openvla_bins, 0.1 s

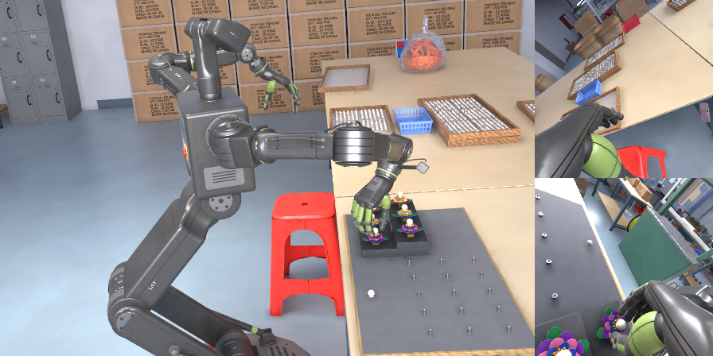R 286 134 1683, 9 93 35, -80 27 -53, 24, tips 15 27 124, 21 66 126, 3 66 125, -13 67 122, -27 69 110. L 51 -264 2285, 9 93 35, -97 15 -17, 96, tips 15 12 123, 21 -106 124, 4 -106 125, -13 -107 122, -28 -104 102. Base. Camera 815, -9 -93 -35

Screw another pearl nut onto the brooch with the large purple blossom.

128 127 128 125 89 112 65 128 128 128 128 128 128 128 128 128 128 128 128 128 128 128 128 128 128 128 128 128 255 128 128 128 128 128 128 128 128 128 128 128 128 128 128 128 128 128 128
